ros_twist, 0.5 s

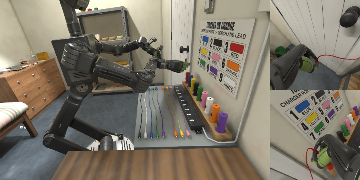R 673 -47 966, 95 21 -22, 23 -97 4, 1, tips 17 34 106, 19 56 108, 6 45 63, -10 43 56, -22 42 51. L 575 231 931, 25 -29 -92, -75 -66 1, 3, tips 15 -34 124, 16 -61 125, 7 -45 63, -10 -42 56, -22 -42 51. Base. Camera 210 -845 1241, 11 89 -44, 98 -17 -11

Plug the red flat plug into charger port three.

right_twist: {linear: {x: 0.026, y: 0.002, z: -0.057}, angular: {x: 0.04, y: -0.05, z: -0.08}}
right_gripper: {position: 0.000}
right_thumb: {thumb_x: -0.001, thumb_y: -0.006, thumb_z: 0.002}
right_index: {index_x: -0.002, index_y: 0.004, index_z: 0.003}
right_middle: {middle_x: 0.000, middle_y: 0.000, middle_z: -0.002}
right_ring: {ring_x: 0.000, ring_y: 0.000, ring_z: 0.000}
right_little: {little_x: 0.000, little_y: 0.000, little_z: 0.000}
left_twist: {linear: {x: 0.001, y: 0.000, z: 0.000}, angular: {x: 0.01, y: -0.01, z: 0.00}}
left_gripper: {position: 0.000}
left_thumb: {thumb_x: 0.000, thumb_y: 0.000, thumb_z: 0.000}
left_index: {index_x: 0.000, index_y: 0.000, index_z: 0.000}
left_middle: {middle_x: 0.000, middle_y: 0.000, middle_z: 0.000}
left_ring: {ring_x: 0.000, ring_y: 0.000, ring_z: 0.000}
left_little: {little_x: 0.000, little_y: 0.000, little_z: 0.000}
cmd_vel: {linear: {x: 0.000, y: 0.000}, angular: {z: 0.000}}
